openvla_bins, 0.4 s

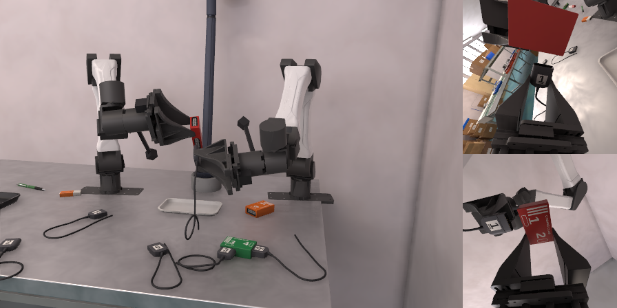R -100 -62 943, 99 -12 2, -9 -68 73, 44. L -74 8 910, -99 13 1, 10 73 68, 34. Camera 411, 1 -97 -24

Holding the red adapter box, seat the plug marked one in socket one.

128 128 128 128 128 128 117 128 125 133 129 125 131 81
